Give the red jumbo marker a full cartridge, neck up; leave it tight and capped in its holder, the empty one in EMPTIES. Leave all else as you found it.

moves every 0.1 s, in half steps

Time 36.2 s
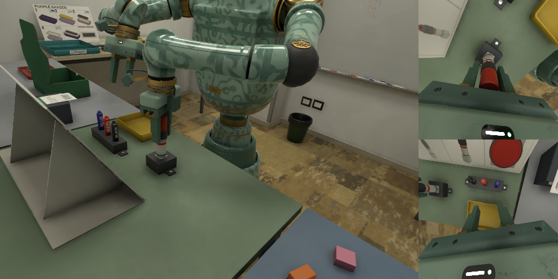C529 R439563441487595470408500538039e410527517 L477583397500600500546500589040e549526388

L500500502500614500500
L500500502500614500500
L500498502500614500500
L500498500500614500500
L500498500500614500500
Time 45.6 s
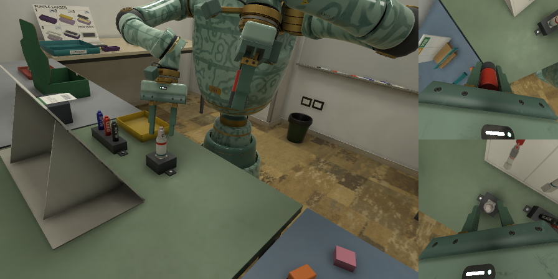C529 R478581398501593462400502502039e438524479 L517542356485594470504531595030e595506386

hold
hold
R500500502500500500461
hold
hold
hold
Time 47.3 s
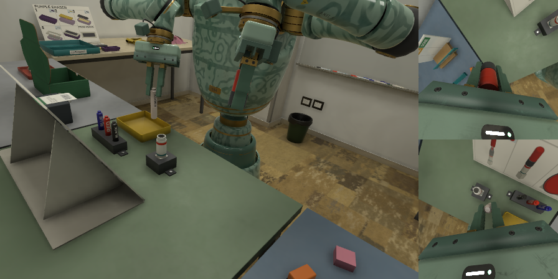C529 R469561416497592461401502512015e422511490 L517542356485594470505531595030e595506386

R448512605502520500500
R450520604502518500500
R452534602502516500500
R456556591502514500500
R461572578502510500500
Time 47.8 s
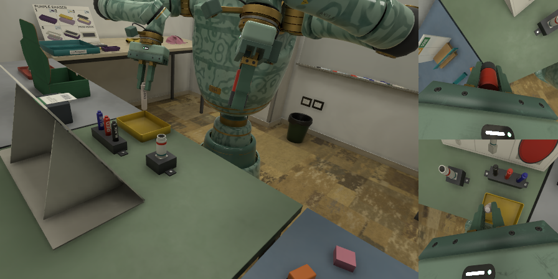C529 R456568442492592462404502526015e409515512 L517542356485594470504531595030e595506386

R473572557
R485556536
R493532518
hold
hold
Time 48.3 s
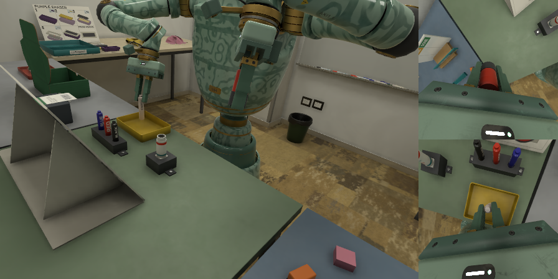C529 R452580450491593463404502529015e407521521 L517542356485594470504531595030e595506386

hold
R500500500
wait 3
R502514502
R503530504
R503536504
R503532504
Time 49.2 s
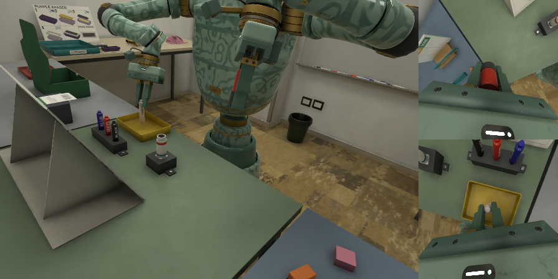C529 R453585450491593464404502529015e408525522 L517542356485594470505531595030e595506386

R502526502
R502516500
R500508502
R500502502500500500521
hold
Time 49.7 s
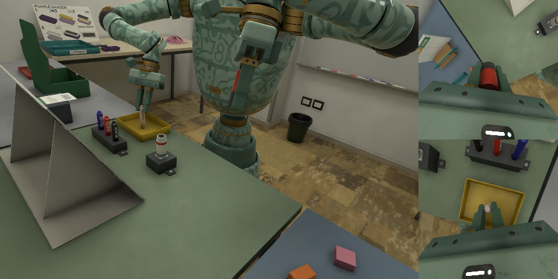C529 R453589451491593463404502529020e408527522 L517542356485594470504531595030e595506386

hold
hold
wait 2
R501488506
R502474512
R506458517
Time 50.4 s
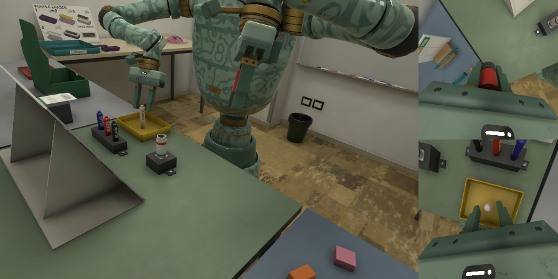C529 R453586452491593463404502529036e408526522 L517542356485594470504531595030e595506386

R503448514500502500500
R483450485504504501500
R462460453506506501497
R451472431506508501500
R448482427502508502500
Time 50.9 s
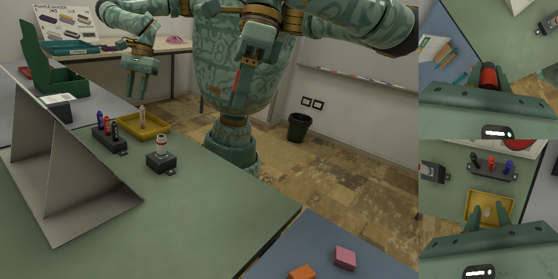C529 R447576445489594467405500532033e407519518 L517542356485594470504531595030e595506386

R448494427500506502500
R449504431498506500500
R460510445496504501500
R471510461495504503500
R486506480496502503500
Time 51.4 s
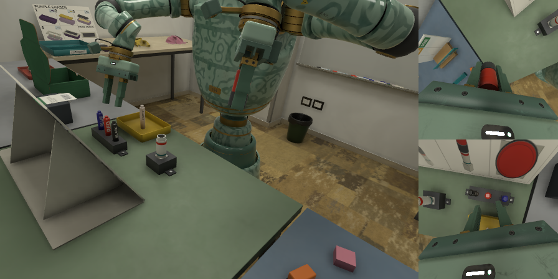C529 R436577429487593467407500537033e410519511 L517542356485594470505531595030e595506386

hold
hold
hold
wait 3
R498518492
R495536485500500498500
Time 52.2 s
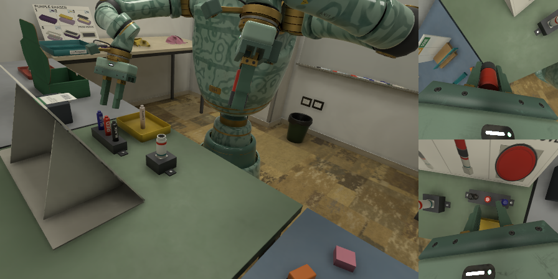C529 R435578427486593466407500537033e411520510 L517542356485594470504531595030e595506386

R494544483
R495542485500500498500
R496532489
R496520493
R500510498
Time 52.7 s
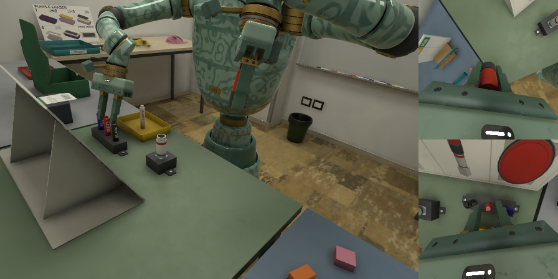C529 R433588424488593466407501537033e413526508 L517542356485594470504531595030e595506386

hold
hold
R500498500500500500467
hold
hold
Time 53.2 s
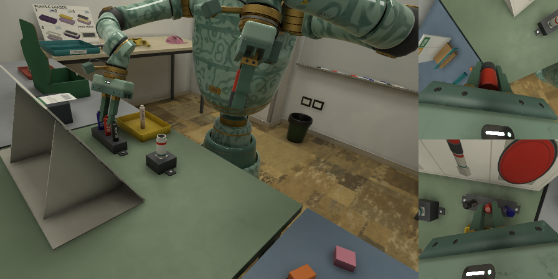C529 R433588423488593466407501537016e413526508 L517542356485594470504531595030e595506386

hold
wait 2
R500474502
R500446502
R498418500
R502404500
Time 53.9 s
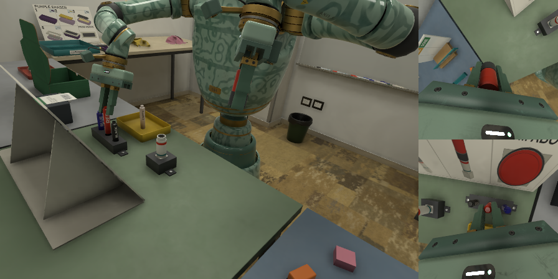C529 R433581424488593466407501537015e412521508 L517542356485594470504531595030e595506386

R521402492500496498500
R545412482500490498500
R575446470500482500500
R598480461500478500500
R608502457500476500500
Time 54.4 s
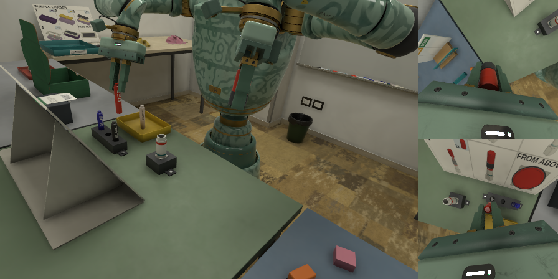C529 R447561418492593465404502526015e415511499 L517542356485594470504531595030e595506386

R608504457500476500500
R608504457498476500500
R606502460498476500500
R587502468498480500500
R565502476500484500500
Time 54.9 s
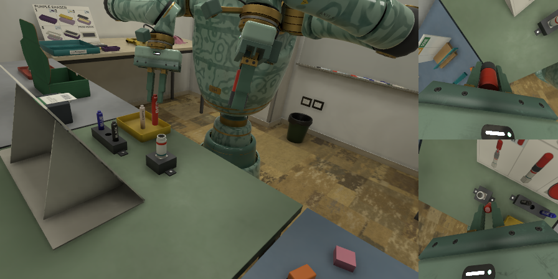C529 R474563407499593464400501506015e429511483 L517542356485594470504531595030e595506386

R532502487
R511500496
hold
hold
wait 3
R500498500
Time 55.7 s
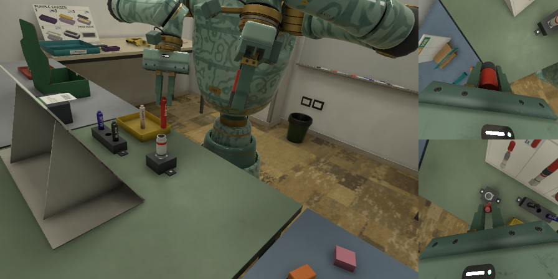C529 R478563405501593464400502502015e432512481 L517542356485594470504531595030e595506386

R499498496
R500498490
R500500488
R500500490
R500498490
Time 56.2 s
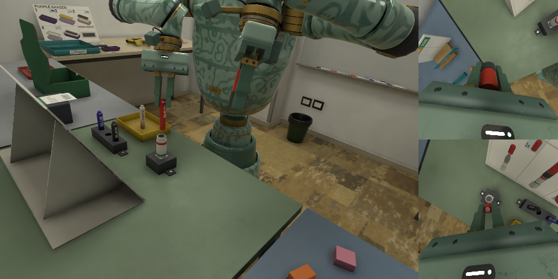C529 R478563402501593464400502502015e434512479 L517542356485594470504531595030e595506386

R500498490
R502498489
R500500490
R500498490
R500500490
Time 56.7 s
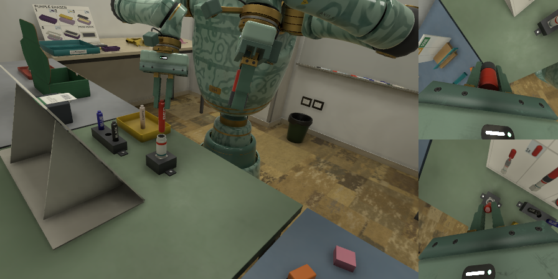C529 R478563399501593464400502502015e436512478 L517542356485594470504531595030e595506386

R500504492
R501508496
R500510500
R500510502
R500510502
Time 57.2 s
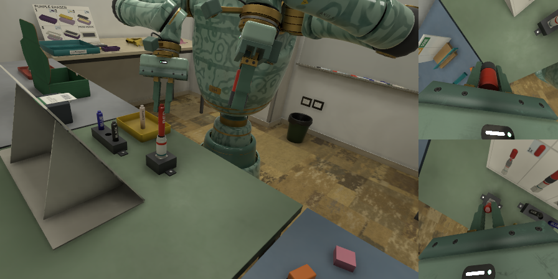C529 R478565398501593464400502502015e437513477 L517542356485594470504531595030e595506386

R500510500
R500508500
hold
hold
R500522502
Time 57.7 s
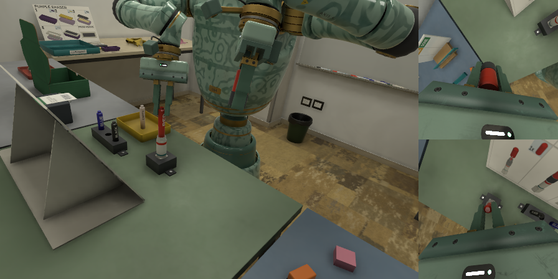C529 R478567398501593464400502502015e437514477 L517542356485594470504531595030e595506386

R500546502
R502558502
R502552500
R500536500
R500520502
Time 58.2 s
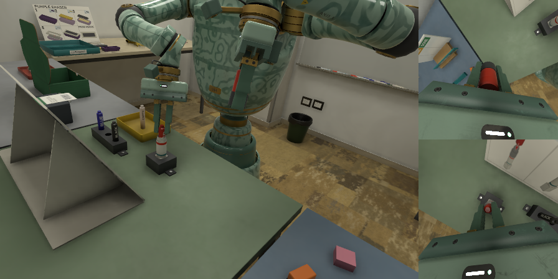C529 R478580398501593464400502502015e439521478 L517542356485594470504531595030e595506386

R500508502
R500502502500500500519
hold
hold
hold
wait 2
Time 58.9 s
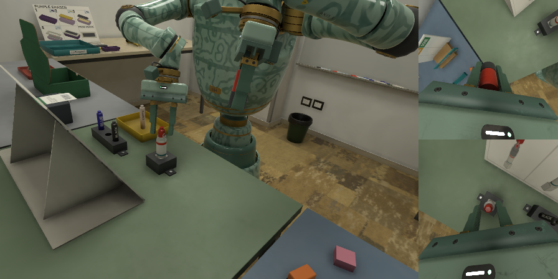C529 R478580398501593464400502502034e439522478 L517542356485594470504531595030e595506386

R501488504
R500476510
R499462516
R495452524
R477446535
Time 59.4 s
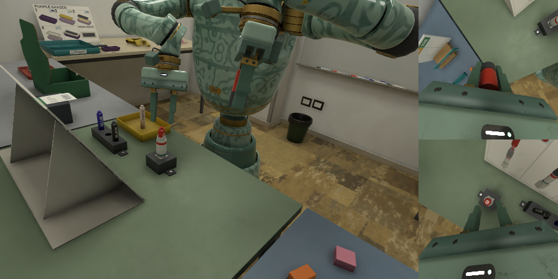C529 R478572402501593463400502502034e435518479 L517542356485594470504531595030e595506386

R455446550500504500500
R439462562500512500500
R431482570502518500500e439494560 L497500505
R427492572504520499500 L487510515504500497500
R427494572504522499500 L472522530507498496500
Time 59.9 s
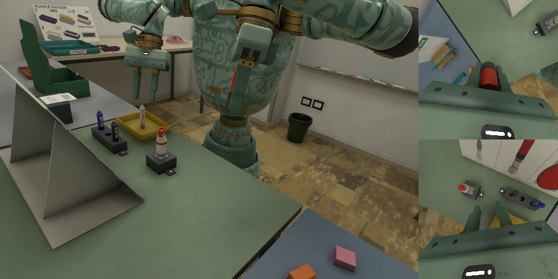C529 R461565419496593464401502515034e420513493 L515544358486595472505529596030e594507386

R427494570504522501500 L453534549513496495500
R427496572504524501500 L443542561515496493500
R427496572504524501500 L438546566517498492500
R431496570504522499500 L436544566517496492500
R442496557502518500500 L436546566519496492500
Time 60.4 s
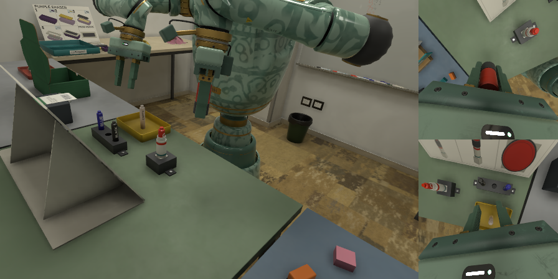C529 R443564437489594468406501534034e409511512 L500555374493599485502515599030e577511383

R460498541502512500500 L438546566519496492500
R480500523502506502500 L438546566517496492500
L438546564515496495500
L439546562511498496500
R500498500 L441546559509498496500
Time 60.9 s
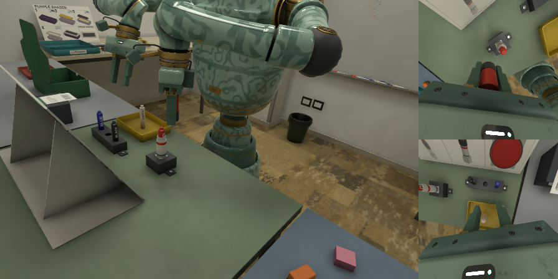C529 R439564441487594469407500538034e406510518 L484568391500600499500501600030e557519385

L453538549
L466530534
L483514518
L495504507
hold
hold
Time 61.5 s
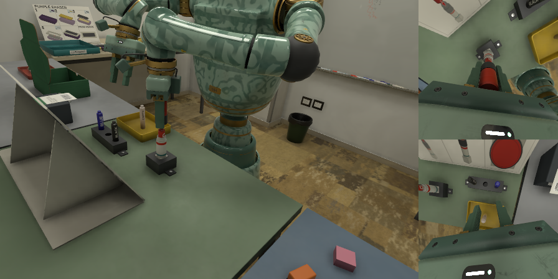C529 R439563441487594469407500538034e406510518 L477573397501600500499500600030e548523388

hold
L502514500
L502530500
L500538502
L500536502
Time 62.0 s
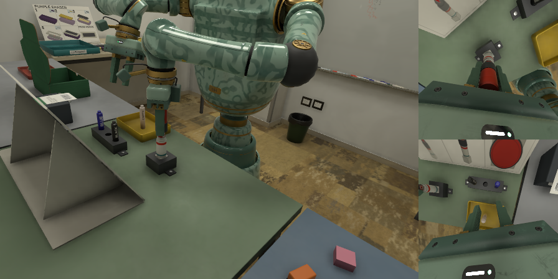C529 R439564441487594470407500538034e406510518 L477580397501600500500500600030e549526389

L500528502
L500518502500508502500
L500508500500546502500
L502502500500586500500
L502500502500606500500
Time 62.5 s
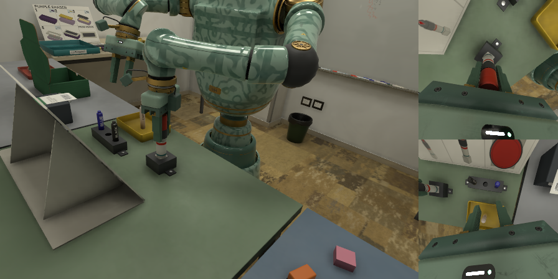C529 R439563441487594469407500538034e406510518 L477583397500600500540500592030e549527389

L500500502500612500500
L500500502500612500500
L502500502500612500500
L502500502500612500500
L502500502500612500500
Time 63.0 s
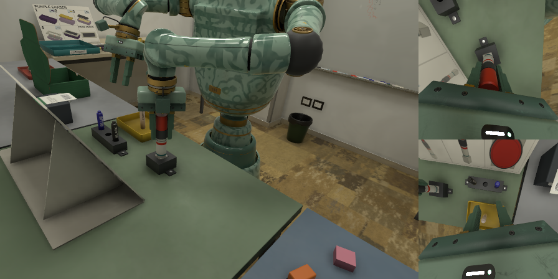C529 R439564441487594469407500538034e406510518 L477583397500600500597500524030e549520387

L502500502500612498500
L502500502500612500500
L502500502500612500500
L502500502500612500500
L502500502500612498500
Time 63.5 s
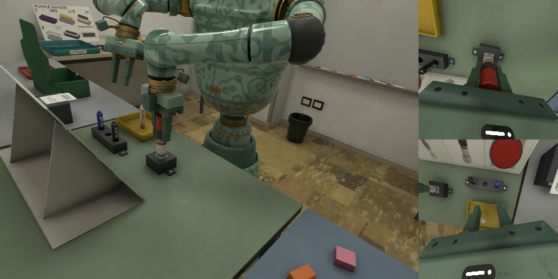C529 R439564441487594469407500538034e406510518 L477583397500600500571500429030e548514386

L502500502500612498500
L502500502500612500500
L502500502502612500500
L502502502502612500500
L502502502500614500500
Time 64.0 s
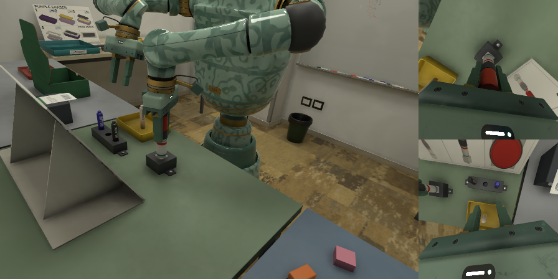C529 R439563441487594469407500538034e406510518 L477583397500600500467500406030e546508386

L502502502500612500500
L502502502500612498500
L502502502500612498500
L502502502500612500500
L502502502502612500500
